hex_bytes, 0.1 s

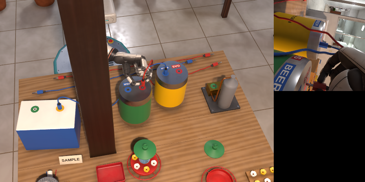R 48 1295 1030, 42 43 -80, 90 -8 43, 3, tips 20 49 155, 27 82 156, 9 64 89, -14 61 79, -32 60 72. Base. Camera 1563, 1 79 61, 100 -1 0

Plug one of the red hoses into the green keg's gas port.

8297F481C800800800FFF800800800800800800800800800800800800800800800800800800
